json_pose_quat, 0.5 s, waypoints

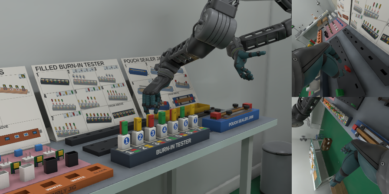R -13 -21 257, -84 54 2, 38 62 -68, 96, tips 15 -12 123, 21 106 124, 4 106 125, -13 107 122. L 337 260 84, 1 -1 -100, -37 -93 0, 14, tips 15 -26 124, 15 -68 125, 6 -43 74, -10 -40 66. Base. Camera -150 1523 391, 37 -91 -18, -93 -37 0
{"right": {"position": [-0.013, -0.021, 0.257], "rotation": [0.711, -0.429, -0.554, 0.065], "gripper": 0.096, "thumb": [0.015, -0.012, 0.123], "index": [0.021, 0.106, 0.124], "middle": [0.004, 0.106, 0.125], "ring": [-0.013, 0.107, 0.122]}, "left": {"position": [0.337, 0.260, 0.084], "rotation": [0.003, 0.982, -0.190, 0.005], "gripper": 0.014, "thumb": [0.015, -0.026, 0.124], "index": [0.015, -0.068, 0.125], "middle": [0.006, -0.043, 0.074], "ring": [-0.010, -0.040, 0.066]}, "base": [0.000, 0.000, 0.000]}

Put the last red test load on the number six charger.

{"right": {"position": [-0.013, -0.020, 0.257]}, "left": {"position": [0.340, 0.257, 0.075], "rotation": [0.003, 0.982, -0.190, 0.002], "gripper": 0.015, "index": [0.015, -0.067, 0.125]}}
